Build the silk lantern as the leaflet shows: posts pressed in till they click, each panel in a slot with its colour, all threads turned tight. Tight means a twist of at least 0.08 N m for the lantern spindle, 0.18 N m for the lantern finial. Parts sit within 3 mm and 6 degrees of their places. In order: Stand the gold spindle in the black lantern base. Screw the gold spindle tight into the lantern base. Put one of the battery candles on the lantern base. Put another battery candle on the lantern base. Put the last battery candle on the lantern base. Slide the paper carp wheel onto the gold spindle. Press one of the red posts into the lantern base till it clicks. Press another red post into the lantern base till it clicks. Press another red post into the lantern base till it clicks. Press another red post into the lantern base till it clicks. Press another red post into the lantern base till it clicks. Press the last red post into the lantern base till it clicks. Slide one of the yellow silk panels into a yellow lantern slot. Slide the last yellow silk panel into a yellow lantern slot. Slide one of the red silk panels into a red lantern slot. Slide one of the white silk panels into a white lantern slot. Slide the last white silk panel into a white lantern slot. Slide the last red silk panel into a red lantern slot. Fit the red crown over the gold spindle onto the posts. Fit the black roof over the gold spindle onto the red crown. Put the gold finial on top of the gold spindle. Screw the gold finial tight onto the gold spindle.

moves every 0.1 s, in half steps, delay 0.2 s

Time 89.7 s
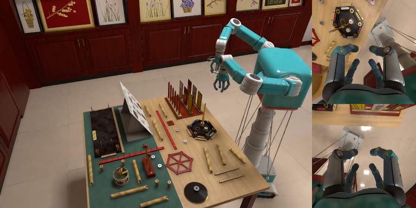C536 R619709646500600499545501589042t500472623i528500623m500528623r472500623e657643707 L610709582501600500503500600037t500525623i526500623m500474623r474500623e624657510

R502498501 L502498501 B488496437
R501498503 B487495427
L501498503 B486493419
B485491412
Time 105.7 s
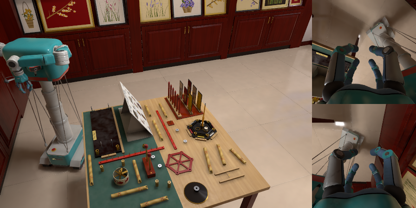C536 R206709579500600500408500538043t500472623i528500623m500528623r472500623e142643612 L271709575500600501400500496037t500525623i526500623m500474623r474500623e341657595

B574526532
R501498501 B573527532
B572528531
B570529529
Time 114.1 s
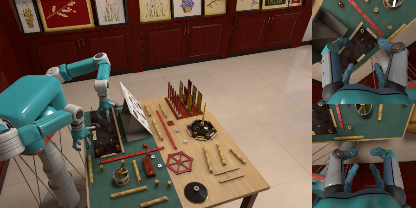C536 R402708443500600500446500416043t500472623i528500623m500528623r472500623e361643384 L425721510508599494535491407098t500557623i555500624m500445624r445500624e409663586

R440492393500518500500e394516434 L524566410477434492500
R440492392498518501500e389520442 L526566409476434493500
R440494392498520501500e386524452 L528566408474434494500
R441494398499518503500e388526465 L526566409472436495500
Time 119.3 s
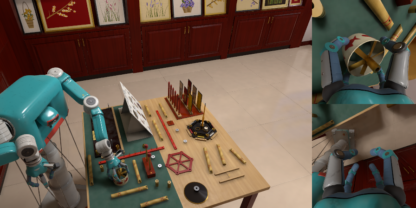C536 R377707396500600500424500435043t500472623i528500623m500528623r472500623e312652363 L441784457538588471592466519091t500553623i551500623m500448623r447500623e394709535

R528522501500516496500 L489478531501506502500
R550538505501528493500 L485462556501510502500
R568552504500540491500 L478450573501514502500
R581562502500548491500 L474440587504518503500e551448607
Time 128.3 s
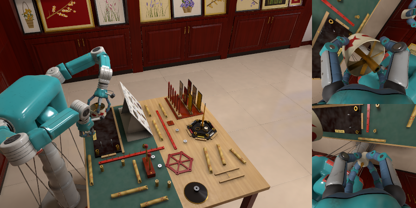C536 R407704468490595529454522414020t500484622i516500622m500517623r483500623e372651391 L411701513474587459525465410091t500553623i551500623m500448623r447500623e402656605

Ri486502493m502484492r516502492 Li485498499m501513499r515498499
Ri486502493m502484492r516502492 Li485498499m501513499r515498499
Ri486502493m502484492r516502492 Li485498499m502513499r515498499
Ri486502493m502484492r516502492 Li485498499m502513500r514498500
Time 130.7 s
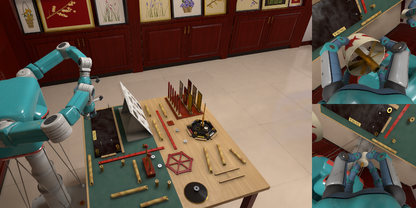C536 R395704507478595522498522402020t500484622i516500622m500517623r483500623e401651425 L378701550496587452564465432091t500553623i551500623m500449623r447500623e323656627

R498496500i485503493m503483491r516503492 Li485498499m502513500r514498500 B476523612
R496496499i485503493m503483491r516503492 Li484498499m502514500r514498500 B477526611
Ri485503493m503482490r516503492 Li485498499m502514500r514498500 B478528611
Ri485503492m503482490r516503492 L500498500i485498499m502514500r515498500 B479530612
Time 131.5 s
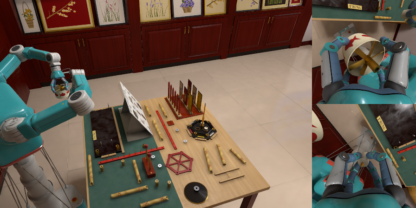C536 R367704539471595509544522413020t500484623i516500623m500517623r483500623e412651470 L332701569519587455589465470091t500553623i551500623m500449624r447500623e248656611

Ri485503493m503483491r515503493 Li484498499m502513500r514498500 B485540598
Ri485503492m503483491r515503492 L500498500i485498499m502513500r514498500 B486542594
Ri485503492m503484491r515503492 Li485498499m502514499r515498500 B487544591
Ri485503492m503484491r515503492 Li485498499m502514499r515498500 B487546586
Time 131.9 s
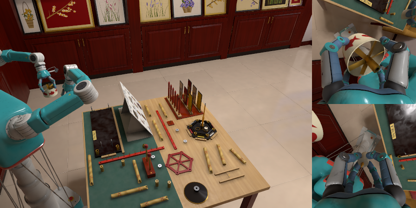C536 R352704550469595502562522425020t500484623i516500623m500517623r483500623e410651491 L312701571528587460593465489091t500553623i551500623m500448624r447500623e221656595

Ri485503492m503483491r515503492 Li484498499m502514499r514498500 B488547580
Ri485503493m503483491r515503493 Li484498499m502513500r514498500 B489549574
Ri485503492m503483491r515503493 Li484498499m502513500r514498500 B490551569
Rt501511494i485503492m503483491r515503493 Li484498499m502514500r514498500 B492552563
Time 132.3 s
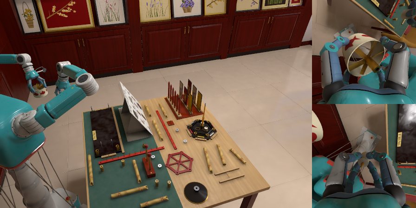C536 R339704556469595497573522436020t500484623i516500623m500517623r483500622e407651507 L296701570535587466594465505091t500553623i551500623m500449623r447500623e203656580

Rt501511494i485503492m503483491r515503493 Li485498499m502514499r514498499 B493553555
Ri485503492m503483491r515503492 Li485498499m502514499r514498499 B495555539
R503498498t501511495i485503493m504483492r515503493 L503498498i484498499m502514499r514498500 B496556528
Rt501511495i485503493m504483492r515503493 L501496497500502500500i484498499m502514499r514498500 B498557514
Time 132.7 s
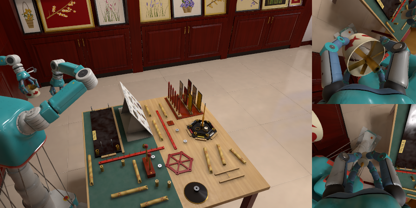C536 R330704561470595494581522445020t500484623i516500623m500517623r483500623e402651520 L285701570538587470592465516091t500553623i551500623m500449623r447500623e192656568

R502498499t501511495i485503493m504483491r515503493 L502498499i484498499m502514500r514498500 B503559503
Rt501511495i485503492m504482490r515503493 Li484498499m502514500r514498500 B511559504
Rt501511495i485503492m504482490r515503493 Li484498499m502514500r514498500 B522560505
Ri485503492m504483491r515503493 Li485498499m502514499r514498500 B533560516
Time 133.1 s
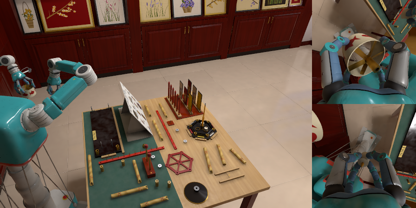C536 R323704565471595491585522452020t500484623i516500623m500517623r482500623e400651533 L278701571541587473591465523091t500553623i551500623m500449623r447500623e186656564

Rt501511494i485503492m504483491r515503493 Li485498499m502514499r514498500 B543560527
R497498504t501511494i485503492m504483491r515503493 Li485498499m502514499r514498500 B551561536
Rt501511494i485503492m504483491r515503493 Li484498499m502514499r514498500 B559561542
Rt501511495i485503492m504483491r515503493 Li484498499m502514500r514498500 B564562547
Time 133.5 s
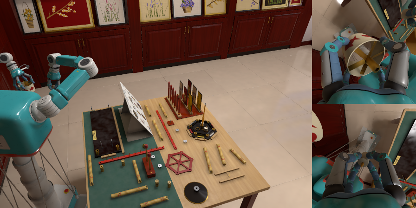C536 R315704588472595488590522463020t500484623i515500623m500517623r482500623e393651567 L269701587543587478587465534091t500553623i551500623m500449623r447500623e178656570

Rt501511495i485503492m504483491r515503493 L497498503i484498499m502514500r514498500 B566563550
Rt501511495i485503492m504483491r515503493 Li485498499m502514500r514498500 B567564550
Rt501511494i485503492m504483491r515503493 Li485498499m502514499r514498500 B565566546
Rt501511494i485503492m504483491r515504493 Li484498499m502514499r514498500 B560567540
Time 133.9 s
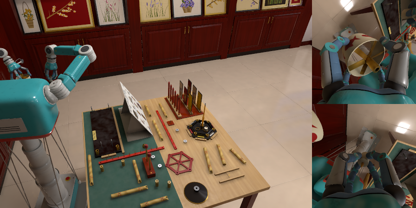C536 R295704622475595482596522482020t500484623i515500623m500517623r482500623e376651619 L250701613547587487579465551091t500553623i551500623m500449624r447500623e164656578

Rt501511494i485504492m504483491r514504493 Li484498499m502514499r514498500 B554568533
Rt501511495i485504492m504483491r514504493 Li484498499m502514499r514498500 B546569524
Rt501511495i485504492m504483491r514504493 Li485498499m502514499r514498500 B536570514
Rt501511495i485504492m504483491r514504493 Li485498499m502514500r514498500 B525571502
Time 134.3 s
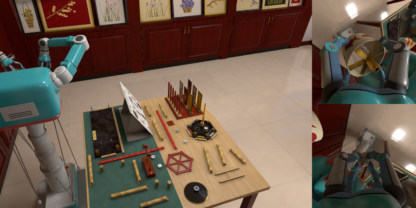C536 R271704651479595478598522499020t500484622i515500623m500517623r482500623e353651660 L229701633549587496568465564091t500553623i551500623m500449623r447500623e152656582

Ri485504492m504483490r514504493 Li484498499m502514500r514498500 B514573490
Rt501511494i485504492m504483490r514504493 L506494492i484498499m502514500r514498500 B506573479
Rt501511494i485504492m504483491r514504493 Li484498499m502514499r514498500 B507574472
R508498500t501511494i486504492m504484491r514504493 Li485498499m502514499r514498500 B510571496
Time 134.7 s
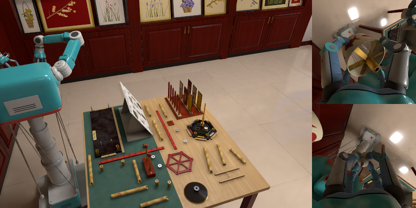C536 R263704659480595477598522505020t500484623i515500623m500517623r482500623e351651666 L221701640549587498564465568091t500553623i551500623m500449624r447500623e149656589

Rt501511495i486504493m504484492r514504494 Li485498499m502514499r514498500 B520569494
Rt501511495i486504493m504483492r514504494 Li484498499m502514499r514498500 B528567463
R508500508i485504492m504483491r514504493 Li484498499m502514499r514498500 B532566449
Rt501511495i485504492m504482490r514504493 L514494496i484498499m502514500r514498500 B536564440
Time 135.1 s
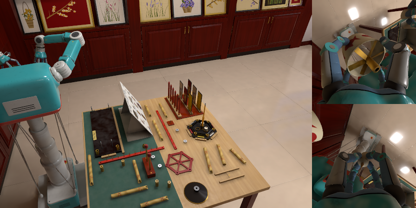C536 R261704662480595477598521503020t500484623i515500623m500517623r482500623e346651672 L219701643549587498566465567091t500553623i551500623m500449623r447500623e146656593

Ri485504492m504482490r514504493 Li485498499m502514500r514498500 B541562435
Rt501511495i485504493m504483491r514504494 Li485498499m502514500r514498500 B546559429
R502502508t501511494i486504492m504483491r514504493 L501502510i485498499m502514499r514498500 B550558422
R506500505t501511494i485504492m504483491r514504493 Li484498499m502514499r514498500 B553556417
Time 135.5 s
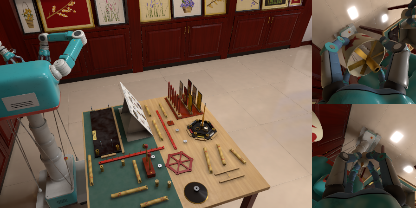C536 R266703675477595480597522494020t500484623i515500623m500517623r482500623e352651678 L223700660548587493572465560091t500553623i551500623m500449624r447500623e144656620

Rt501511494i485504492m504483491r514504493 Li484498499m502514499r514498500 B556552416
Rt501511495i486504493m504483491r514504493 Li484498499m502514499r514498500 B559549414
R501500504t501511495i486504493m504483491r514504493 Li485498499m502514499r514498500 B561545408
Rt501511495i486504493m504483491r514504493 Li485498499m502514500r514498500 B563542402
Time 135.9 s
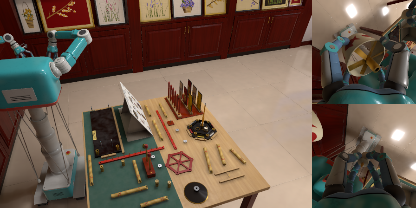C536 R277703695474595484595522478020t500484622i515500623m500517623r482500623e362651685 L231701688547587486581465548091t500553623i551500623m500449623r447500623e147656661

R503498497500502500500t501511494i486504492m504483491r514504493 L504496499i484498499m502514500r514498500 B563538401
R500496496t501511494i485504492m504483491r514504493 Li484498499m502514500r514498500 B564533403
Rt501511494i485504492m504483491r514504493 Li484498499m502514499r514498500 B567528401
Rt501511495i486504493m504483492r514504494 L503500501i485498499m502514499r514498500 B569524397
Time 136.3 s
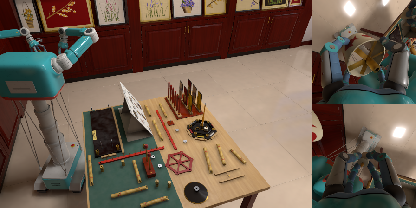C536 R294704718471595489588522459020t500484623i515500623m500517623r482500623e375651690 L248701720543587476589465531091t500553623i551500623m500449624r447500623e160656712

Rt501511495i486504493m504483491r514504493 L503500501i485498499m502514499r514498500 B570520395
Rt501511495i486504493m504483491r514504494 Li484498499m502514499r514498500 B570515396
R500496497t501511494i485504492m504482490r514504493 L500496497i484498499m502514499r514498500 B571510398
Rt501511494i485504492m504482490r514504493 Li484498499m502514500r514498500 B572506398
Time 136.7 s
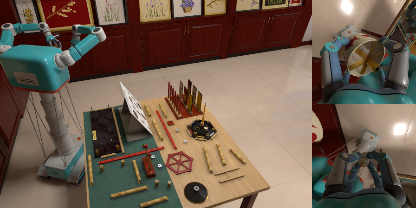C536 R317704739470595496577522440020t500484623i515500623m500517623r482500623e389651693 L272701750536587467593465510091t500553623i551500623m500449623r447500623e185656762

Rt501511495i485504493m505483491r514504494 L503498500i484498499m502514500r514498500 B572502398
R501498499t501510495i486504493m505484492r514504494 Li484498499m502514500r514498500 B572498399
Rt501510495i486504493m505483491r514504493 Li485498499m502514499r514498500 B571494407
Ri485504492m505482490r514505493 Li485498499m502514499r514498500 B569491417
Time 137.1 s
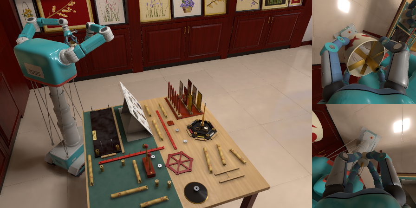C536 R345704753470595503561522424020t500484623i515500623m500517623r482500623e404651691 L304701775528587460593465489091t500553623i551500623m500449624r447500623e222656807

Ri485504492m505482490r514505493 Li484498499m502514499r514498500 B567488431
Rt501511495i485504493m505483491r514505494 Li484498499m502514499r514498500 B564486446
Ri485504492m505483491r514505493 Li484498499m502514499r514498500 B561485461
R498498499500498500500i485504492m505483491r514505493 Li484498499m502514500r514498500 B557484469
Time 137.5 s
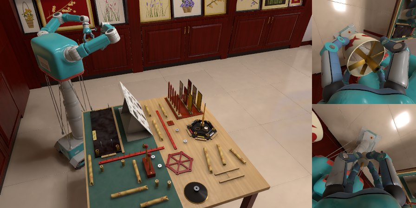C536 R377704756471595511538522410020t500484623i515500623m500517623r482500623e417651681 L343701788516587454586465464091t500553623i551500623m500449623r447500623e272656841

Rt501511494i485504492m505483491r514505493 Li484498499m502514500r514498500 B552483472
Rt501511494i485504492m505483491r514505493 Li485498499m502514500r514498500 B547482476
Rt501511494i485504492m505483491r514505493 Li485498499m502514499r514498500 B541481481
R496496499t501510495i485504493m505484492r514505494 Li484498499m502514499r514498500 B536480486
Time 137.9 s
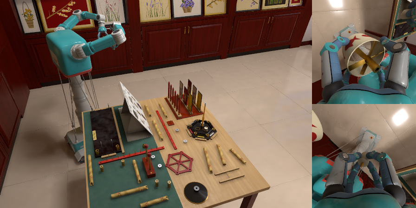C536 R401704759473595515524522405020t500484623i515500623m500517623r482500623e429652678 L374701796508587452579465450091t500553623i551500623m500449624r447500623e309656858

Rt501510495i486504493m505484492r514505494 Li484498499m502514499r514498500 B531479491
Rt501510495i485504493m505483491r514505494 Li484498499m502514499r514498500 B525478496
Rt501510495i485504492m505482490r514505493 Li484498499m502514499r514498500 B519477501
Rt501510495i485504492m505483491r514505493 Li484498499m502514499r514498500 B513476507
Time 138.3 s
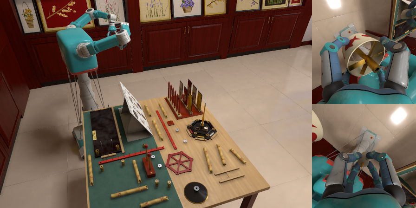C536 R417704759475595518514522403020t500484622i516500623m500517623r482500623e435651676 L394701798503587451574465442091t500553623i551500623m500449623r447500623e334656867

Rt501510495i485504492m505483491r514505493 L492496499i484498499m502514500r514498500 B507475513
Rt501510495i485504493m505483491r514505494 L494496499i485498499m502514500r514498500
Rt501510495i486504493m505483491r514505494 Li485498499m502514500r514498500 B499475518
Rt501510495i486504493m505483491r514505494 Li484498499m502514499r514498500 B502476505
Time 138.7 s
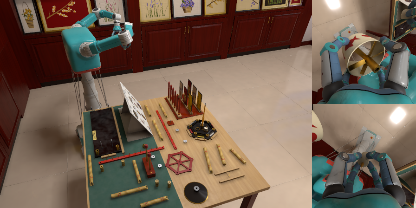C536 R424704759475595519511522403020t500484622i515500623m500517623r482500623e440651678 L401701799502587451572465440091t500553623i551500623m500449623r447500623e339656869

Rt501510495i485504492m505483491r514505493 Li484498499m502514499r514498500 B506476500
Rt501510495i485504492m505483491r514505493 Li484498499m502514499r514498500 B510476508
Rt501510495i485504492m505483491r514505493 Li484498499m502514499r514498500 B515476513
Rt501510495i485504493m505483491r514505494 Li485498499m502514499r514498500 B520476513
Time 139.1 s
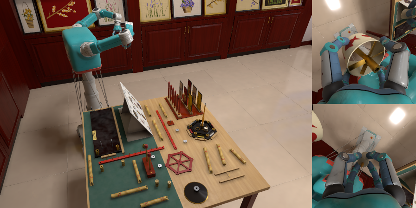C536 R427704759476595519509522403020t500484622i515500623m500517623r482500623e441652676 L405701799501587451571465439091t500553623i551500623m500449623r447500623e348656871

Rt501510495i486504493m505483491r514505493 Li485498499m502514500r514498500 B524476512
Rt501510495i486504493m505483491r514505493 Li484498499m502514500r514498500 B528476511
Rt501510495i485504492m505483491r514505493 Li484498499m502514500r514498500 B532476509
Rt501510495i485504492m505483491r514505493 Li484498499m502514499r514498500 B537476508
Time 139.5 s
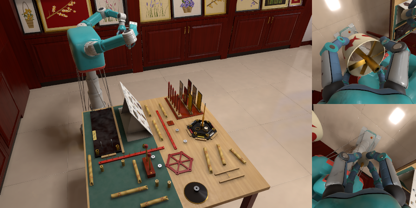C536 R437704762476595520507522403020t500484622i516500623m500517623r482500623e450651679 L416701803500587451569465437091t500553623i551500623m500449623r447500623e362656876

Rt501510495i485504492m506483491r513505493 Li485498499m502514499r514498500 B541477507
Rt501510495i485504493m506483491r513505494 Li485498499m502514499r514498500 B545477505
Rt501510495i485504493m506483491r514505494 Li484498499m502514499r514498500 B549477504
Rt501510495i485504492m506483491r514505494 Li484498499m502514499r514498500 B552477503
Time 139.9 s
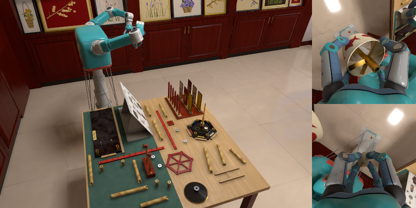C536 R454704765477595521503522402020t500484622i515500623m500517623r482500623e465651682 L435701807498587451567465434091t500553623i551500623m500449623r447500623e385656883

Rt501510495i485504492m506483491r514506494 Li484498499m502514499r514498500 B555477502
Rt501510495i485504492m506483490r514506493 Li484498499m502514500r514498500 B559477501
Rt501510495i486504492m506483490r514506493 Li485498499m502514500r514498500 B562477501
Rt501510495i486504493m506483491r514506493 Li485498499m502514500r514498500 B564477500
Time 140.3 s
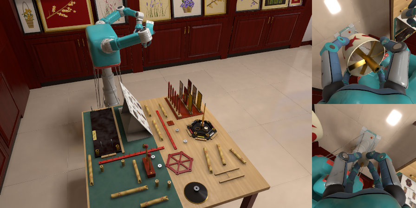C536 R477704769478595522498522402020t500484622i515500623m500517623r482500623e484651685 L460701812495587452563465431091t500553623i551500623m500449623r447500623e416656890

Rt501510495i486504493m506484492r514506494 Li484498499m502514499r514498500 B566477499
Rt501510495i486504493m506484492r514506494 Li484498499m502514499r514498500 B568478498
Rt501510495i486504492m506483491r514506493 Li484498499m502514499r514498500 B571478498
Rt501510495i485504492m506482490r514506493 Li485498499m502514499r514498500 B572478498
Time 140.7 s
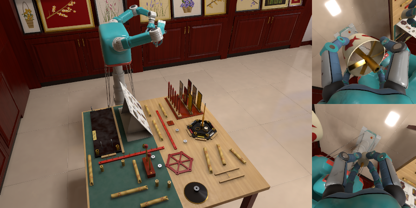C536 R505704772480595523491522403020t500484622i515500623m500517623r482500623e506651688 L491701816492587452558465427091t500553623i551500623m500449623r447500623e452656897

Rt501510495i485504492m506483490r514506493 Li485498499m502514499r514498500 B574478497
Rt501510495i486504493m506483491r514506493 Li484498499m502514500r514498500 B575478497
Rt501510495i486504493m506484491r514506493 Li484498499m502514500r514498500 B576479497
Rt501510495i486504493m506484492r514506493 Li484498499m502514500r514498500 B576479497
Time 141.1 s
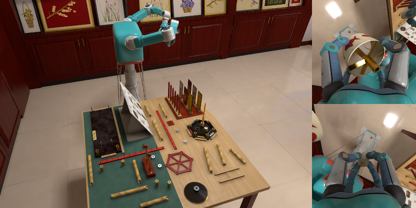C536 R536704773482595525484522404020t500484622i515500623m500517622r482500623e531651689 L525701818488587453553465423091t500553623i551500623m500449623r447500623e492656902

Rt501510495i486504493m506484492r514506493 Li485498499m502514499r514498500 B576479496
Rt501510495i486504493m506483491r514506493 Li485498499m502514499r514498500 B577479497
Rt501510495i486504493m506483491r514506493 Li484498499m502514499r514498500 B577479498
Rt501510495i486504493m506483491r514506494 Li484498499m502514499r514498500 B576480497
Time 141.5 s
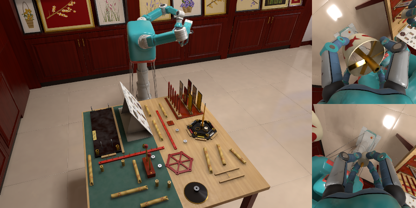C536 R567704772483595526477522405020t500484622i515500623m500517623r482500623e556651688 L560701817485587454547465419091t500553623i551500623m500449623r447500623e533656903

Rt501510495i486504492m506483491r514506493 Li484498499m502514499r514498500 B575480498
Rt501510495i486504492m506483491r514506493 Li485498499m502514500r514498500 B574480499
Rt501510495i485504492m506483491r514506493 Li485498499m502514500r514498500 B572480499
Rt501510495i485504493m506483491r514506493 Li484498499m502514500r514498500 B571480499
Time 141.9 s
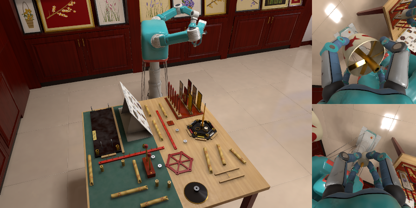C536 R594704769485595527471522407020t500484622i515500623m500517623r482500623e575651687 L590701814482587455542465416091t500553623i551500623m500449623r447500623e564656902

Rt501510495i486504493m506483491r514506493 Li484498499m502514499r514498500 B569481501
Rt501510495i485504492m506483491r514506493 Li484498499m502514499r514498500 B567481502
Rt501510495i485504492m506483491r514506493 Li485498499m502514499r514498500 B564481502
Rt501510495i485504492m506483491r514506493 Li485498499m502514499r514498500 B561481503
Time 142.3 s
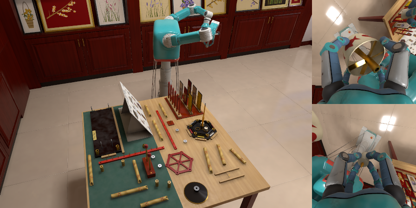C536 R625704763487595528464522409020t500484622i516500623m500517623r483500623e602651682 L624701809478587456535465413091t500553623i551500623m500449623r447500623e609656898

Rt501510495i485504492m506483491r514506493 Li484498499m502514499r514498500 B559481505
Rt501510495i485504492m506483491r514506493 Li484498499m502514499r514498500 B556481506
Rt501510495i485504492m506483491r514506493 Li484498499m502514500r514498500 B552481506
Rt501510495i485504492m506483491r514506493 Li485498499m502514500r514498500 B549481507
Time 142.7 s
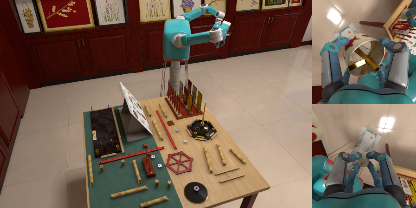C536 R648704757489595529459522411020t500484622i516500622m500517623r482500623e620651678 L649701803476587457530465411091t500553623i551500623m500449623r447500623e638656893

Rt501510495i485504492m506483491r514506493 Li485498499m502514500r514498500 B545482509
Rt501510495i485504492m506483491r514506493 Li484498499m502514499r514498500 B541482511
Rt501510495i485504492m506483491r514506493 Li484498499m502514499r514498500 B536482512
Rt501510495i485504492m506483491r514506493 Li484498499m502514499r514498500 B532482513
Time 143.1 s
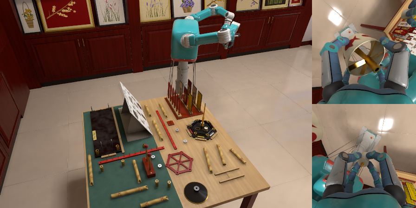C536 R665704752490595529455522413020t500484622i516500622m500517623r482500623e633651674 L669701798474587459527465410091t500553623i551500623m500449624r447500623e660656889

Rt501510495i485504492m506483491r514506493 Li485498499m502514499r514498500 B527482515
Rt501510495i485504492m506483491r514506493 Li485498499m502514499r514498500 B522482516
Rt501510495i485504492m506483491r514506493 Li484498499m502514500r514498500 B518481518
Rt501510495i485504492m506483491r514506493 Li484498499m502514500r514498500 B514481520
